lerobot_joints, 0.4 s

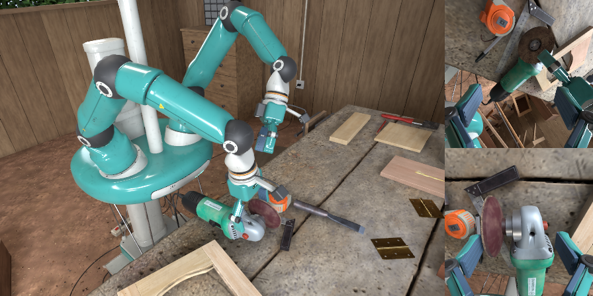R joints -13 47 78 -13 55 17, 581 -76 860, 5 16 -99, 6 -99 -16, 96. L joints -9 26 100 17 46 42, 513 57 953, 11 -55 -83, 68 -57 47, 96. Torso joints 469. Camera 912 -498 1362, -61 61 -50, 73 68 -6
{"right_j1.pos": -12.5, "right_j2.pos": 46.8, "right_j3.pos": 78.5, "right_j4.pos": -13.5, "right_j5.pos": 55.0, "right_j6.pos": 16.5, "right_grip.pos": 99, "left_j1.pos": -8.9, "left_j2.pos": 26.2, "left_j3.pos": 100.1, "left_j4.pos": 16.7, "left_j5.pos": 46.3, "left_j6.pos": 41.8, "left_grip.pos": 100, "t1.pos": 469.0}

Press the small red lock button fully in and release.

{"right_j1.pos": -11.9, "right_j2.pos": 49.3, "right_j3.pos": 80.2, "right_j4.pos": -14.8, "right_j5.pos": 50.5, "right_j6.pos": 17.9, "right_grip.pos": 100, "left_j1.pos": -8.9, "left_j2.pos": 26.2, "left_j3.pos": 100.1, "left_j4.pos": 16.7, "left_j5.pos": 46.2, "left_j6.pos": 41.8, "left_grip.pos": 100, "t1.pos": 469.0}
